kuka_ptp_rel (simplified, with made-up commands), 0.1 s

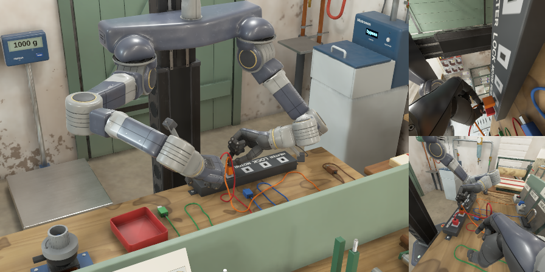R joints 42 93 -93 63 140 -96 -54, 451 -181 126, -52 3 -86, 5 100 0, 25, tips 15 19 124, 15 74 126, 7 43 74, -10 40 66, -22 39 59. L joints 29 46 -60 90 112 -101 -139, 341 -27 82, -4 -86 -51, 100 0 -6, 0, tips 16 -38 122, 17 -55 123, 6 -43 73, -10 -40 65, -21 -39 59. Torso joints 470. Base. Camera 1516 -717 900, -78 40 -48, 46 89 0

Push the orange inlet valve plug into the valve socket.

R: GRIP(24.9)
L: PTP_REL {A1 -0.03, A2 -0.06, A3 -0.03, A4 -0.04, A5 -0.08, A6 0.03, A7 -0.07}
L: SET_thumb({thumb_x 0.3, thumb_y -4.2, thumb_z -1.3})
L: SET_index({index_x 0.5, index_y 2.8, index_z -1.5})
